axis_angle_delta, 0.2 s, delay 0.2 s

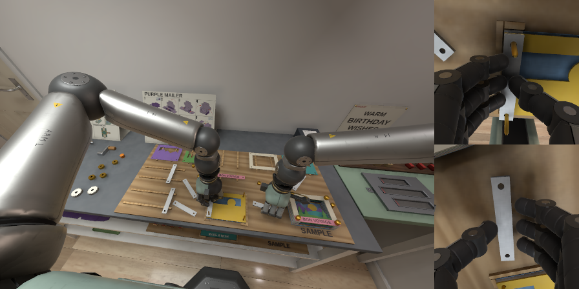R 408 -168 37, 0 -1 -100, -98 21 -1, 18, tips 0 -18 144, 23 17 146, 0 17 146, -23 17 146. L 406 69 47, -1 0 -100, -1 -100 0, 0, tips 0 11 145, 23 -7 146, 0 -7 146, -23 -7 147. Base. Camera 137 9 604, 72 8 -69, 11 -99 0

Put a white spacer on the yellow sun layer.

right position: 0.0 0.0 -0.6; gripper: 1.5; thumb: 0.0 0.3 0.0; index: 0.0 -0.2 0.0; middle: 0.0 -0.2 0.0; ring: 0.0 -0.2 0.0
left position: 0.0 0.1 -0.5; rotation: -0.22 -0.87 0.45 0.1; gripper: 0.0; thumb: 0.0 -0.8 -0.3; index: 0.0 0.3 -0.1; middle: 0.0 0.4 -0.2; ring: 0.0 0.4 -0.2
base: 0.0 0.0 0.0
